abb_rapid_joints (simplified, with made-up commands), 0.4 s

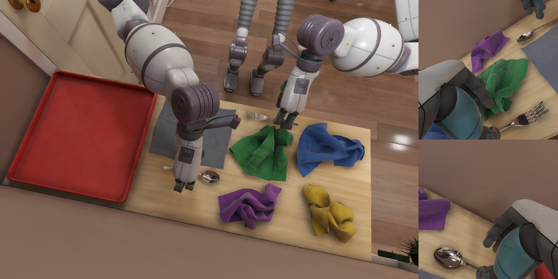R joints 89 40 -57 93 -142 79 -127, 875 -223 77, 0 1 -100, 99 -17 -1, 36, tips 21 30 153, 30 86 154, 6 87 154. L joints 82 34 -62 125 29 -100 69, 644 27 80, 0 0 -100, -100 0 0, 37, tips 21 -29 153, 30 -86 155, 6 -87 154. Torso joints 402. Base. Camera 980 -177 765, -29 -1 -96, -14 99 3
T_ROB_R: MoveAbsJ [88.8,40.3,-56.9,92.7,-142.0,79.0,-127.3], v10, fine, tool0;
T_ROB_R: g_MoveTo 35.8;
T_ROB_R: Set_thumb [21.4,30.0,153.1];
T_ROB_R: Set_index [29.6,85.9,154.4];
T_ROB_R: Set_middle [5.9,86.5,154.2];
T_ROB_L: MoveAbsJ [81.5,33.9,-61.5,125.2,29.2,-100.0,68.7], v10, fine, tool0;
T_ROB_L: g_MoveTo 36.5;
T_ROB_L: Set_thumb [21.4,-29.4,153.2];
T_ROB_L: Set_index [29.6,-86.1,154.7];
T_ROB_L: Set_middle [6.0,-86.5,154.3];
Set_torso [402.5];
Set_base [0.0,0.0,0.0];

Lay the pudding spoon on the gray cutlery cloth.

T_ROB_R: MoveAbsJ [88.3,40.5,-57.2,92.5,-141.9,77.5,-128.3], v30, fine, tool0;
T_ROB_R: g_MoveTo 26.1;
T_ROB_R: Set_thumb [21.4,36.0,153.1];
T_ROB_R: Set_index [29.5,81.3,154.5];
T_ROB_R: Set_middle [5.9,81.9,154.2];
T_ROB_L: MoveAbsJ [80.8,34.1,-61.7,124.7,29.0,-98.7,68.2], v30, fine, tool0;
T_ROB_L: g_MoveTo 27.0;
T_ROB_L: Set_thumb [21.4,-34.4,153.2];
T_ROB_L: Set_index [29.6,-81.6,154.7];
T_ROB_L: Set_middle [6.0,-81.5,154.3];
